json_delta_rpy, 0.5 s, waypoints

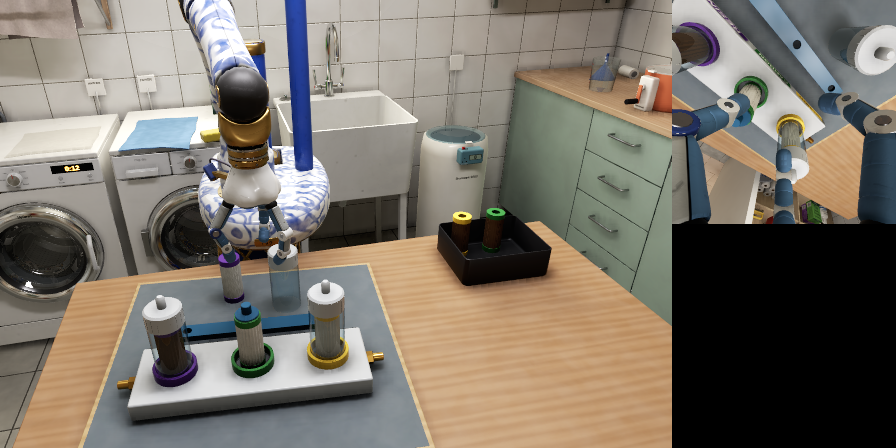R 548 31 1081, 1 -1 -100, -29 96 -1, 73, tips 0 -44 146, 39 22 147, -38 22 146. Base. Camera 1278 70 1507, -88 11 -47, 13 99 -2

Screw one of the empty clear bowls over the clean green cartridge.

{"arm": {"position": {"x": -97.3, "y": 31.4, "z": -1.7}, "rotation": {"roll": -0.2, "pitch": 0.9, "yaw": 54.9}, "thumb": {"thumb_x": 0.0, "thumb_y": -0.2, "thumb_z": 0.0}, "index": {"index_x": 0.4, "index_y": 0.1, "index_z": 0.0}, "middle": {"middle_x": -0.3, "middle_y": 0.1, "middle_z": 0.0}}, "base": {"forward": -0.1, "left": -0.1, "turn_left": 0.0}}
